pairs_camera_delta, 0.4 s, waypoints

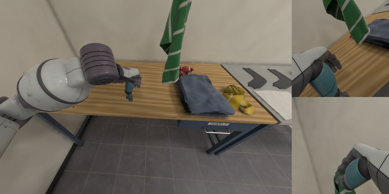R 155 -436 267, -89 5 46, 7 -97 25, 0, tips 20 48 153, 30 65 155, 6 59 154. L -60 -30 493, 3 61 79, -27 77 -58, 75, tips 21 -10 153, 30 -106 155, 6 -106 155. Base. Head 5 45. Camera 1325, 0 -71 -71

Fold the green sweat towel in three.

R: position x=+1 y=+0 z=+0 thumb thumb_x=+5 thumb_y=+29 thumb_z=-12 index index_x=-1 index_y=-22 index_z=-10 middle middle_x=+1 middle_y=-8 middle_z=-4 | L: position x=+1 y=+0 z=+0 grip=-1 thumb thumb_x=+0 thumb_y=+0 thumb_z=+0 index index_x=+0 index_y=+0 index_z=+0 middle middle_x=+0 middle_y=+0 middle_z=+0 | base forward=-15 left=+43 turn_left=-0.1
